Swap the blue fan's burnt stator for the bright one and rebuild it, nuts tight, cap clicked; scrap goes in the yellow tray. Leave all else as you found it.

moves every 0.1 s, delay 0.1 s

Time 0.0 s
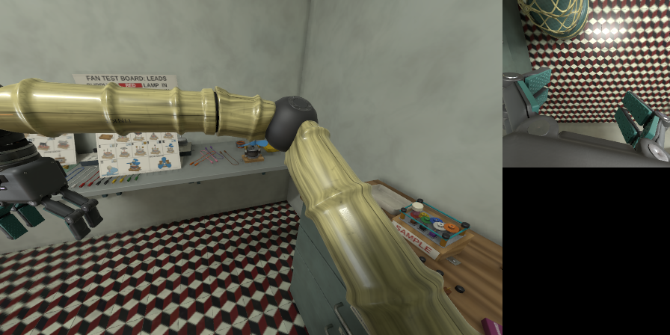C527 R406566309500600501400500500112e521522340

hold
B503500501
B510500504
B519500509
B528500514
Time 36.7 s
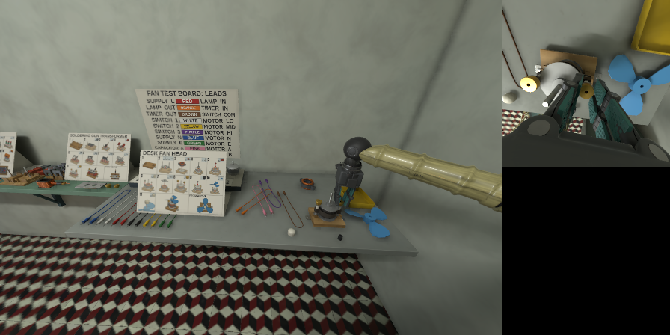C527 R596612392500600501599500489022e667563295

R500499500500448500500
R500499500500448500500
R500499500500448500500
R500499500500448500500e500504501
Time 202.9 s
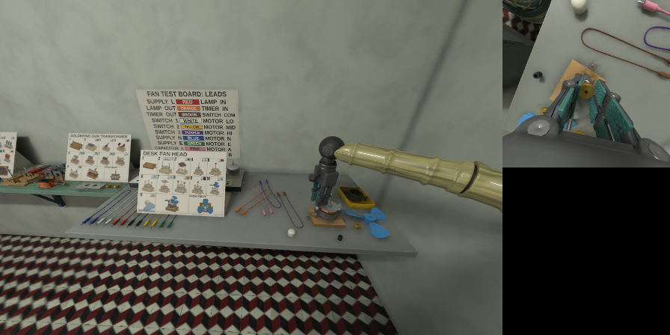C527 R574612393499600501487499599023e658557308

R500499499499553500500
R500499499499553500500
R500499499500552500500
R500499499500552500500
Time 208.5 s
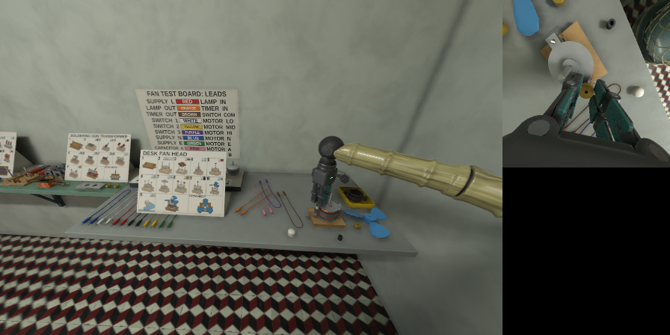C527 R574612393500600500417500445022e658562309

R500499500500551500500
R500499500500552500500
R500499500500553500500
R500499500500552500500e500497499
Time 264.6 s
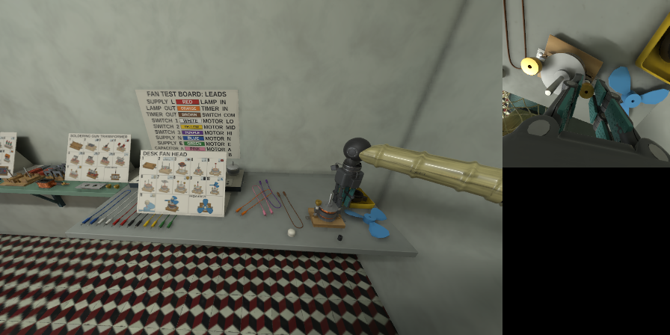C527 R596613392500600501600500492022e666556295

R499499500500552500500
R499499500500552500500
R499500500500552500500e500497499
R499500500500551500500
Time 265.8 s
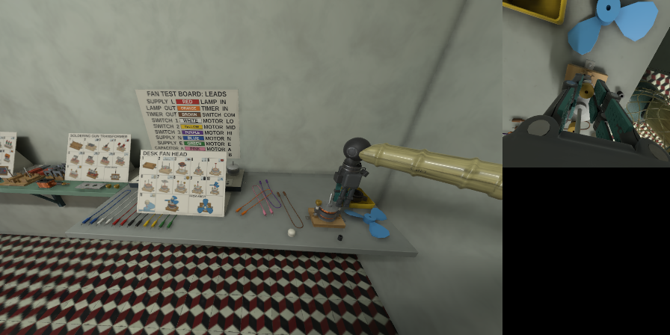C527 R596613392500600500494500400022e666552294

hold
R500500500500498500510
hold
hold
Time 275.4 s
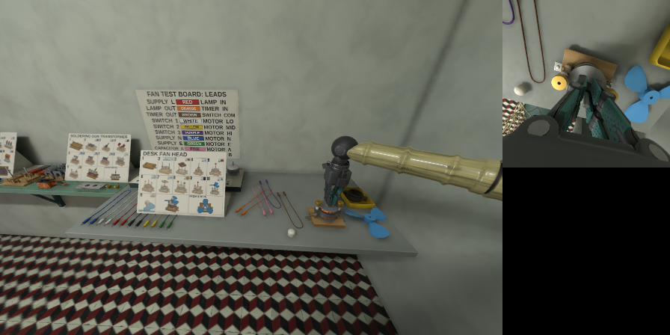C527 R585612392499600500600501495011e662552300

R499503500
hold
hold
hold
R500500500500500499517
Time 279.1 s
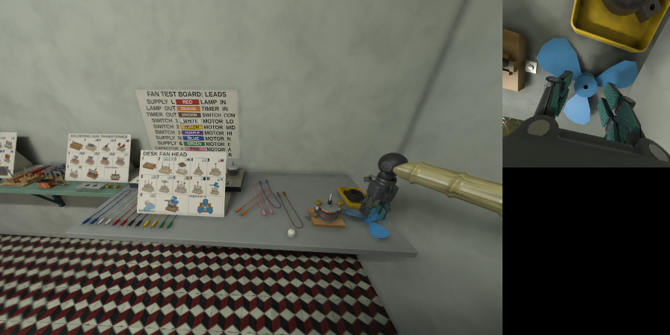C527 R632627389500600501600500494056e676565278

R499510499
R499510499
R500507500
hold
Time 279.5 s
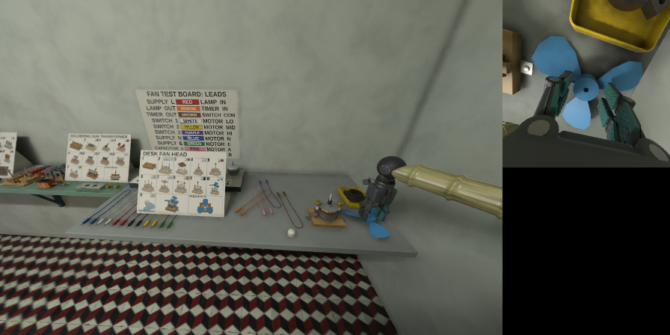C527 R632631389500600500600500494056e676566278

R499500500
R499499500500499500460
R499499500500499500460
R499499499500500500460
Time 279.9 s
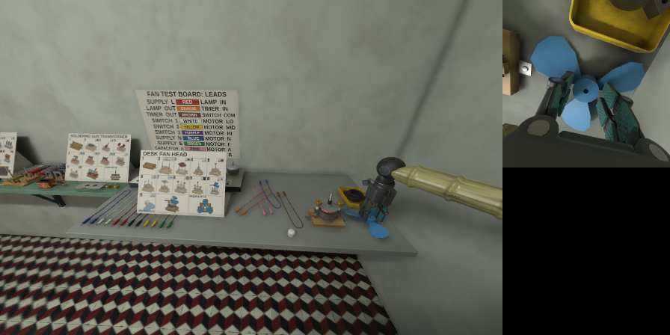C527 R632631389500600500600500495042e676566278

R499500499500500500490
R500500500500500500490
R500500500500500500490
hold
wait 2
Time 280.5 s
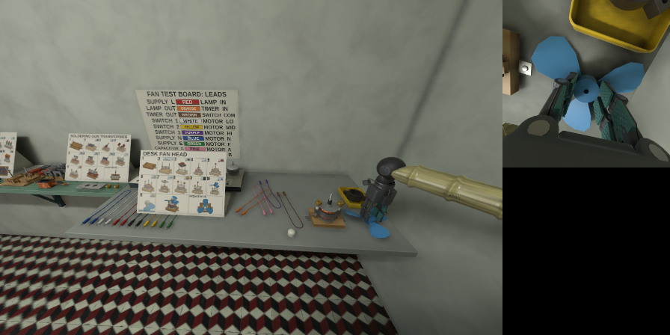C527 R632631389500600500600500495040e676566278

hold
R499494500
R499487500
R499477500
R499470500e500498499
R498464499500495500500e499495500
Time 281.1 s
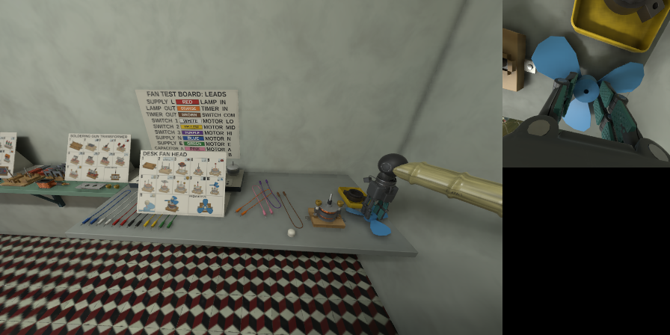C527 R632626389500600501600500495040e676565278

R496460500500490500500
R488454501500484500500
R478453501500479500500
R469457502500477499500
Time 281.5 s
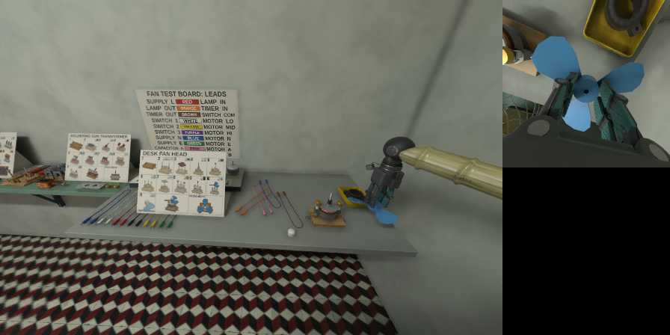C527 R629606389500600501599500513040e674559280

R462463503500477499500
R456470503499477500500
R453474503499477500500e485485523
R451480503500477500500e485488523
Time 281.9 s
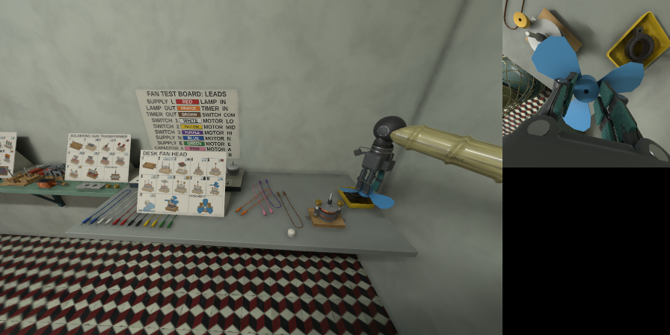C527 R612592390500600501589499546040e669551288

R449486504500477501500
R451495504500477501500
R456503503500478500500
R470511502500482500500
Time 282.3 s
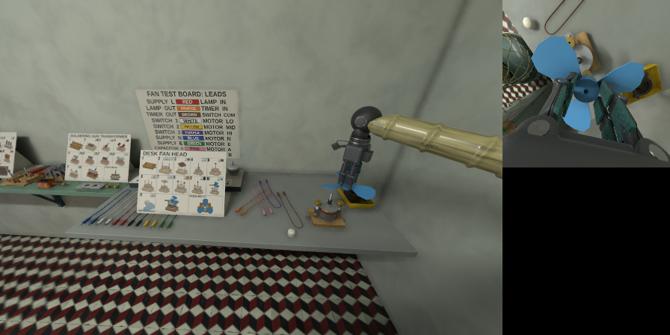C527 R594587392500600501571499571040e663547296

R483516501500487501500
R493514500500493501500
R498509500
R500504500
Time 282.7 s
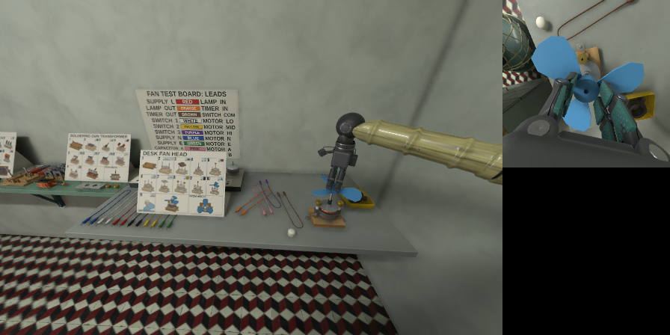C527 R585592392500600501555500584040e660548300

hold
hold
hold
hold
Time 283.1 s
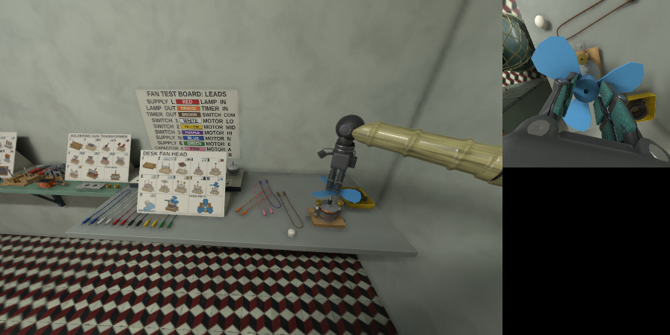C527 R585594392500600501555500584040e661548300

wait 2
R499500500
R499501500
R499503500
R499505500
R499505500
R500505499
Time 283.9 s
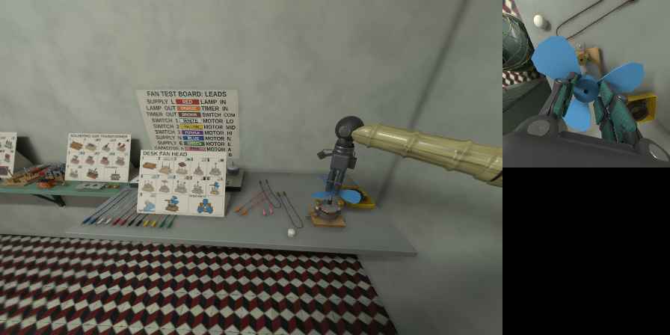C527 R585595392500600501555500584040e661549300

R500505499
R499505500
R499505500
R499505500
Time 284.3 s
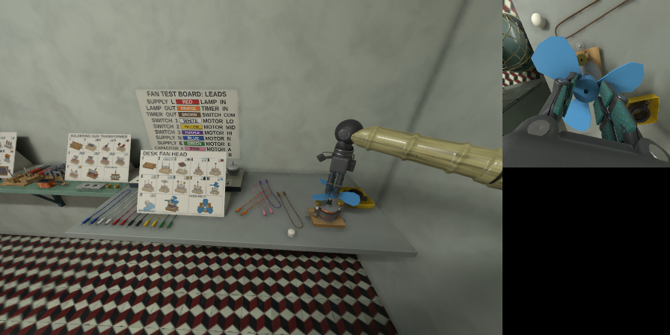C527 R585598392500600501555500584040e661549300

R499504499
R499505500
R500505500
R500505500
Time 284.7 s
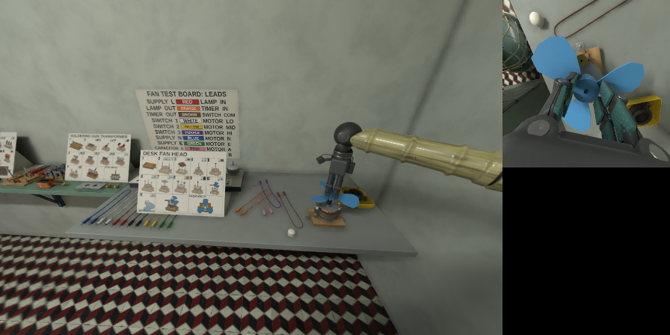C527 R585600392500600501555500584040e661550300

R499505500
R499505500
R499505500
R500505499
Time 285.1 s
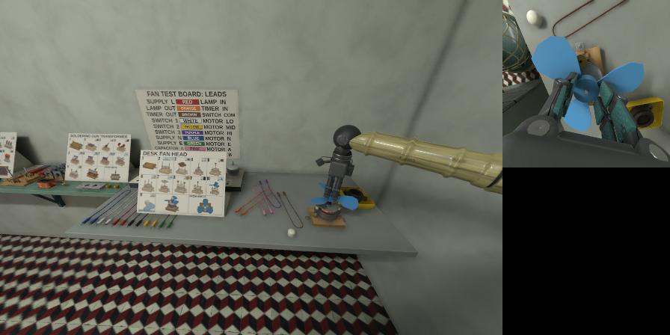C527 R585602392500600501555500584040e661551301

R500504500e501505501
hold
hold
hold
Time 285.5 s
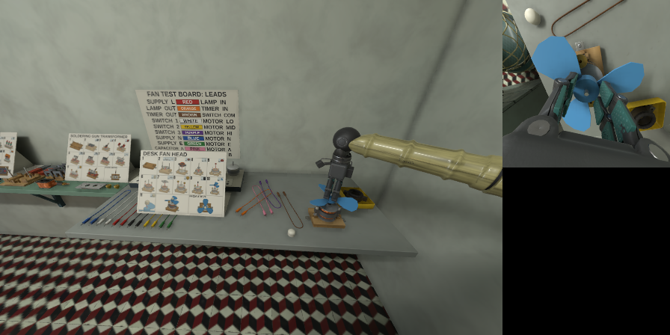C527 R585604392500600501555500584040e662552301

R499501499500500500516
hold
hold
hold
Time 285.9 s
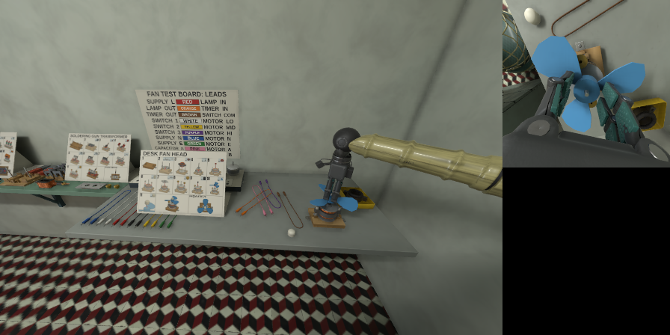C527 R585605392500600500555500584056e662553301

hold
R499496500
R500493500
R499487500
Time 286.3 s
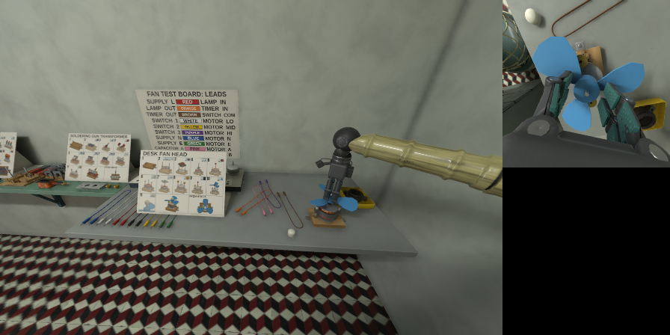C527 R585603392500600500555500584056e662552301

R498481500500500500486
R491477496
R482477491
R469481484
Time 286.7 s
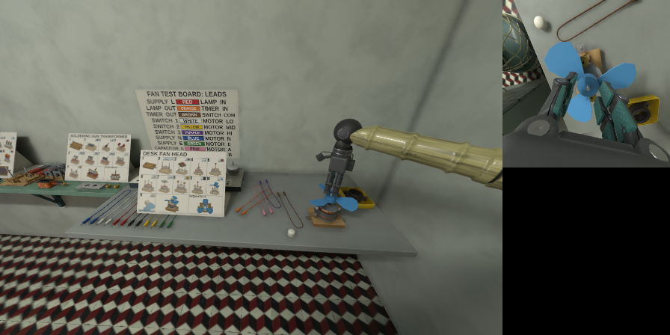C527 R581594390500600501555500584042e660548301

R458488479
R452498477e488493513
R451507477
R454517478
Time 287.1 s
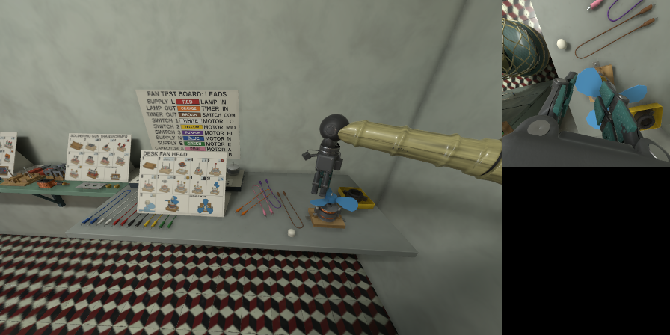C527 R565592382500600501555499584042e657544304

R457526479
R463535481
R469542485
R478546490e493515515
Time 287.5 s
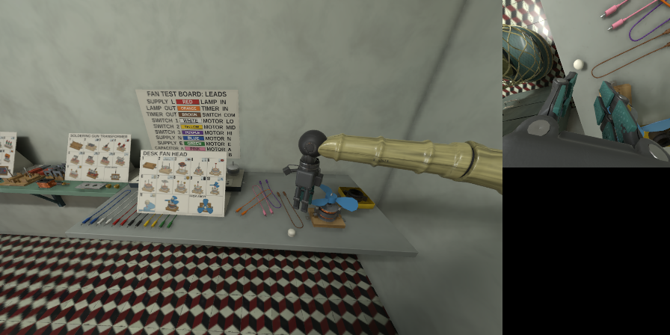C527 R548604374500600501555499584042e651544311

R486547493e496519513
R492541496e499518509
R496532498
R498522499
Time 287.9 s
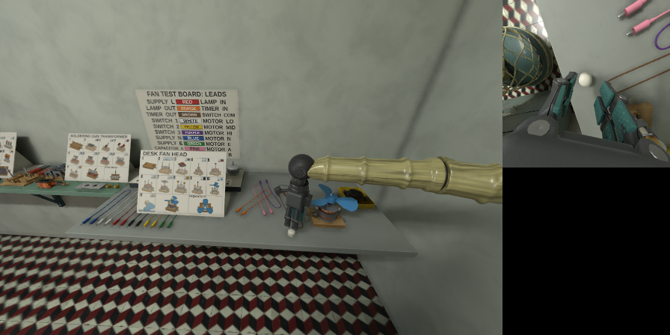C527 R542624371500600500555500584042e648551318

R499513500
R500507500
hold
hold
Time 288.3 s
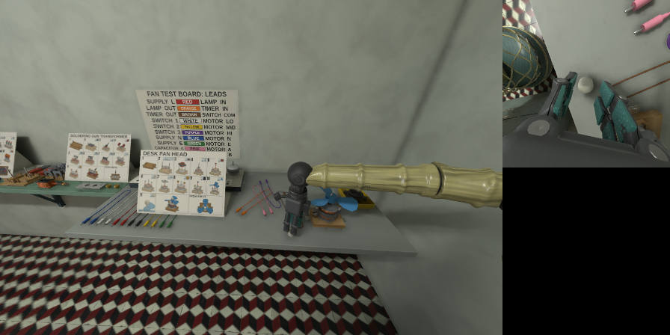C527 R542628371500600500555500584042e648553318

hold
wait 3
R499503499
R499508499
R499513499
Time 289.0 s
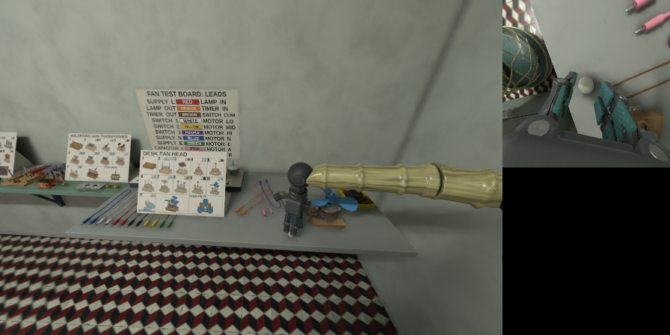C527 R542629371500600500555500584042e648553318

R500516500
R500513500501500500500
R500509500
hold
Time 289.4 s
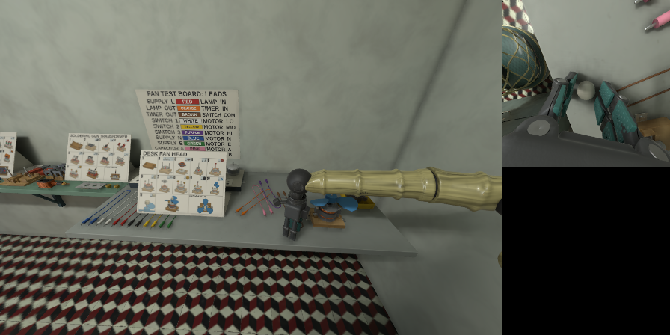C527 R542635371500600501555499584042e648555319

hold
R499500500500500500460
R500500500500500500460
R500500500500500499464
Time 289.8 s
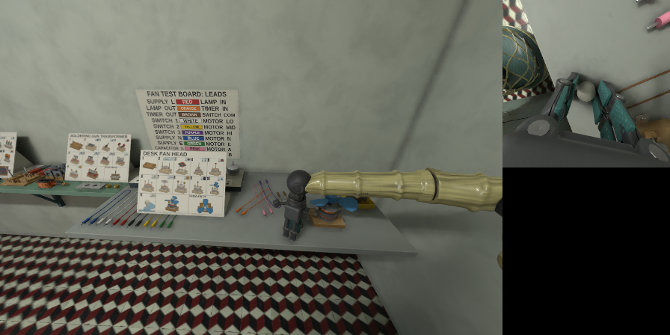C527 R542635371500600501555499584027e648555319

hold
R499499500500500500500
hold
hold
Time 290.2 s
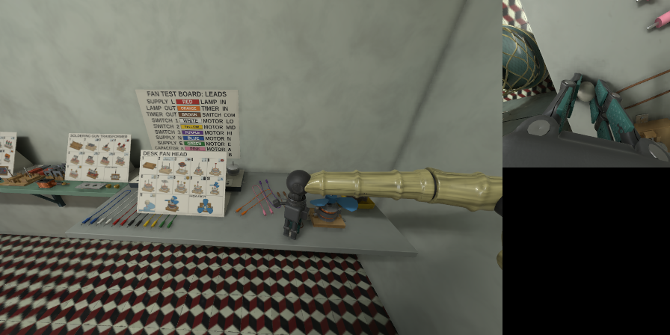C527 R542635371500600501555499584026e648555319

hold
R500496500
R500491500
R500480499e501495497
R500470499
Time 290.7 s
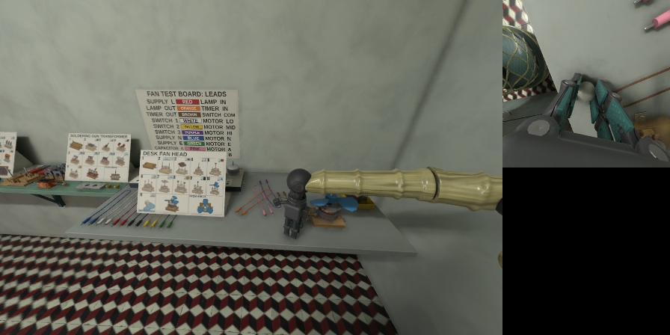C527 R542633371500600501555499584026e648554319

R502460501
R505453503
R511451506500501500500
R518452509e507488486
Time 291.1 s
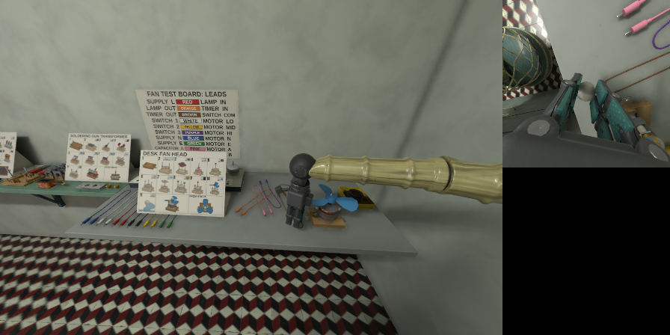C527 R543617371500600501555499584026e649548316

R526457512
R532463515499501499500
R536469518
R540475521
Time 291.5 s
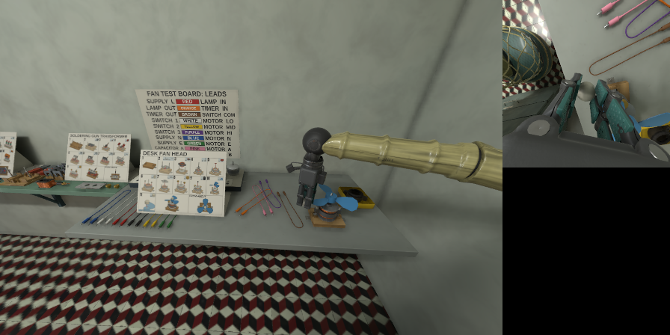C527 R554598376500600501556499583026e653544309

R543484522500501500500
R545491522
R543500521e511510490
R538506519501501499500e509511493
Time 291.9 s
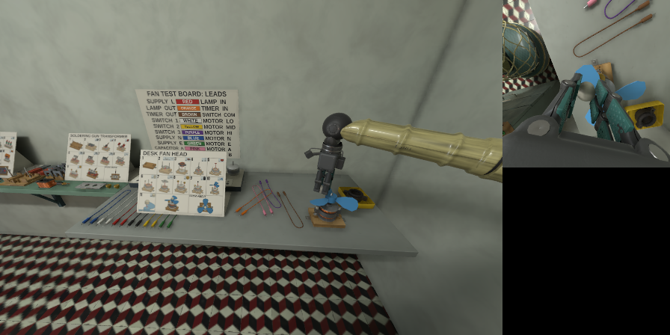C527 R574590387499600500557500582026e659546302

R527513514e507511496
R516516508
R507514504
R501508501
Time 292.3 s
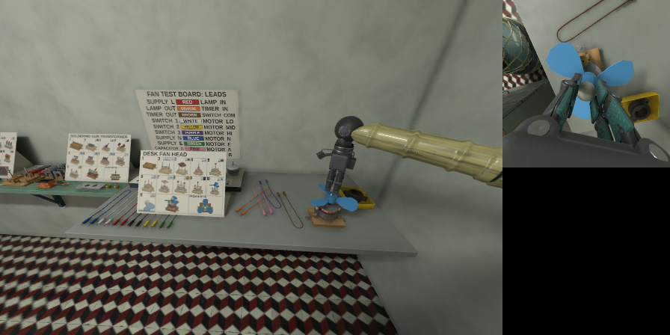C527 R585596392500600501558499582026e661550300

hold
R499501500
hold
hold
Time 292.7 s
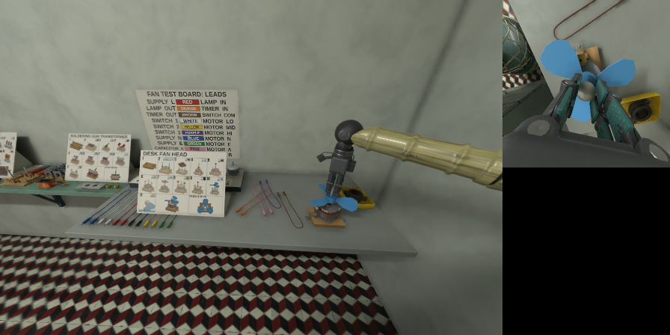C527 R585598392500600501558499582026e661550300

hold
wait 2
R499501500
R499502500
R499503500
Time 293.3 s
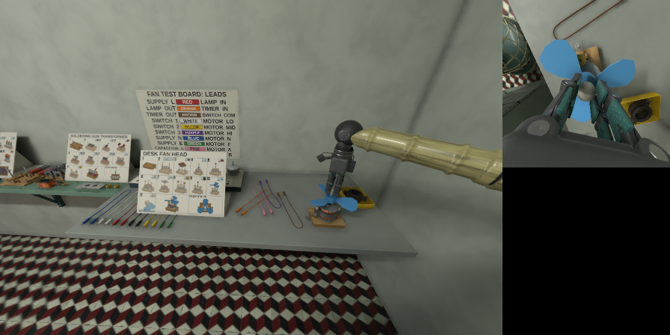C527 R585598392500600501558499582026e661550300

R499504500
R499505499
R499506499
R500505500
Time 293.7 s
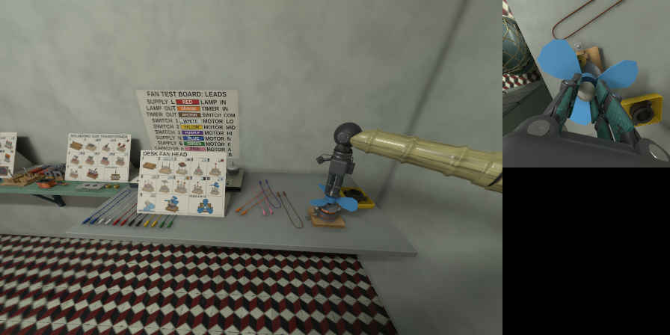C527 R585601392500600501558499582026e661551300

R500505500
R499505500
R499505500
R499507500
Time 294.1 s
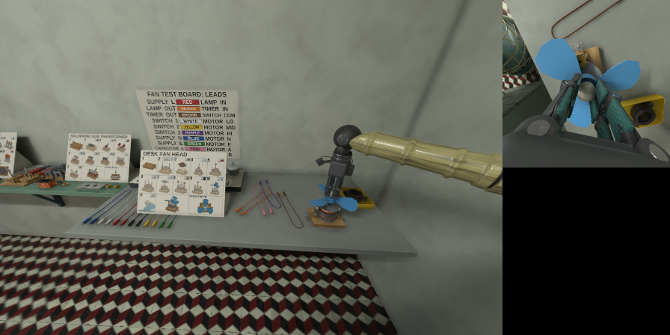C527 R585602393500600502558499582026e662552301

R500507500499500500500
R500505500
R500503500
R499500500
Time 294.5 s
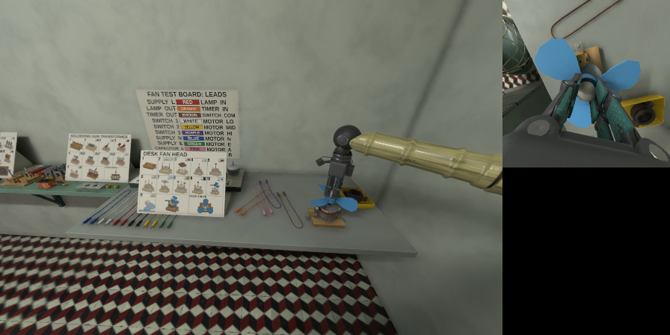C527 R585602393500600501558499582026e662551301

R499498500
R499496499
hold
hold
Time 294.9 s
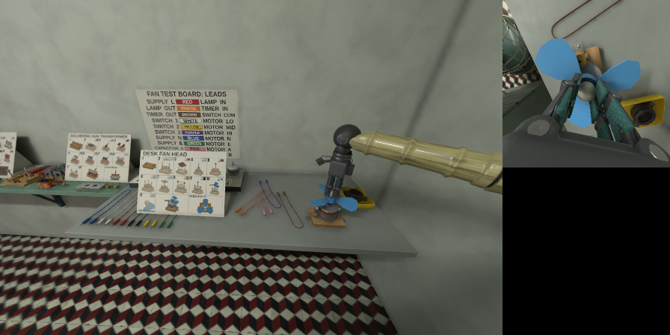C527 R585602392500600501558499582026e661551300

R499498500
R499500500500500500524
hold
hold
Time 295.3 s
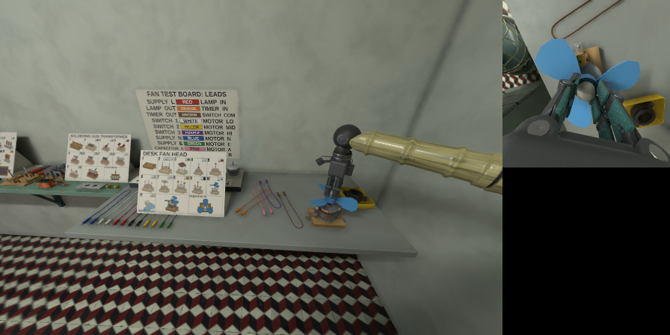C527 R585602392500600501558499582041e661551301

hold
R500499500500500500520
R500495500
R499488499
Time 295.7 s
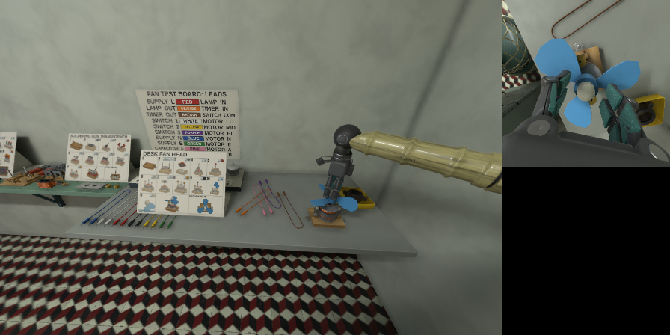C527 R585601392500600501558499582070e661551300

R499477499
R499466499
R499457496e496487499
R499454491e497487497
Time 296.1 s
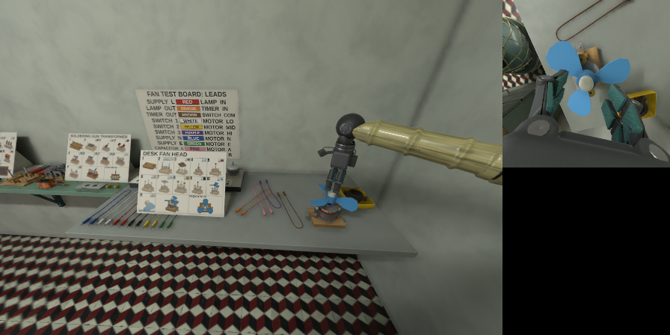C527 R585588392500600501558499582070e660546300

R499460484
R499471477
R500483477
R500493481
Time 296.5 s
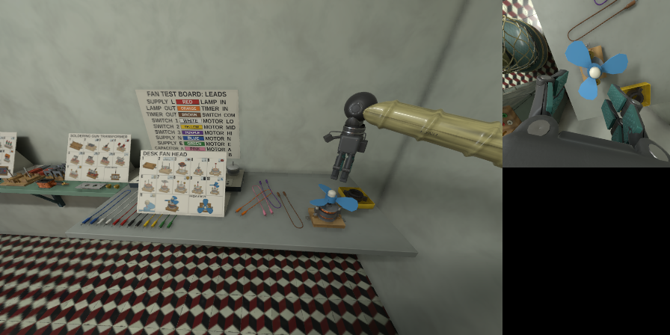C527 R585574383500600501558499582070e662543295

R499498488
R499500493
hold
hold
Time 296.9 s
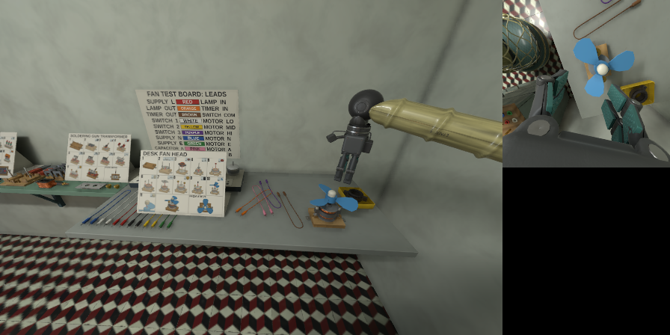C527 R585574380500600501558499582070e663543293

hold
hold
hold
hold
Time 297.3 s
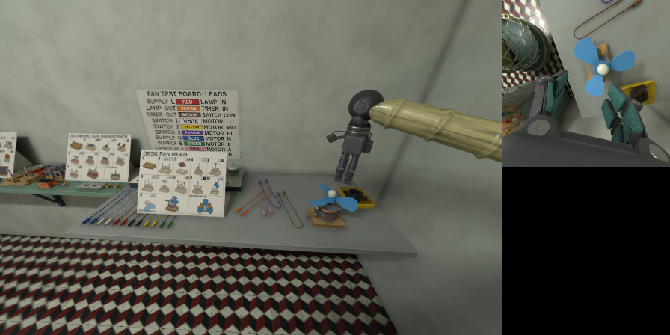C527 R585574380500600501558499582070e663543293

hold
hold
hold
hold
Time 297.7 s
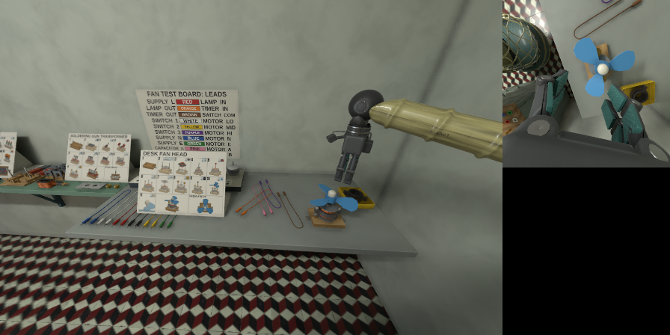C527 R585574380500600501558499582070e663543293

done
